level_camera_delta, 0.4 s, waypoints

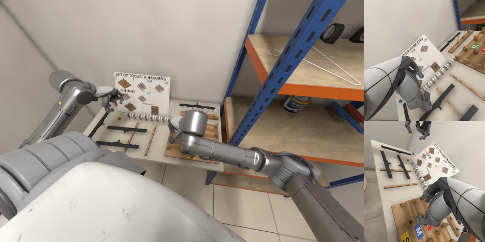R -27 522 333, 0 100 0, -52 0 86, 44, tips 14 20 134, 25 81 136, 6 81 135, -11 82 131. L -338 460 467, 3 100 0, -39 1 -92, 28, tips 15 -21 122, 16 -82 124, 6 -47 81, -11 -43 72. Base. Head 33 51. Camera 1593, 0 78 63, 100 0 0

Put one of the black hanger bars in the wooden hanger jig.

R500500500500500500483t502509501i500491500m500492500r500491500 L450583474500489499499t500500500i501502499m500500500r500500500
